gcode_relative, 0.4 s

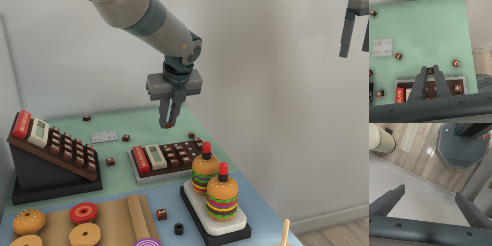R 317 -306 201, 0 0 -100, 0 100 0, 128. L 448 363 71, 43 -10 -90, -24 -97 0, 17. Base. Camera -257 807 460, 74 -52 -43, -58 -81 0

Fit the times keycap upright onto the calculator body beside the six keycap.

T2 G91 G1 X-23.1 Y1.8 Z-13.7 A0.2 B0.4 C-2.1 S0.0
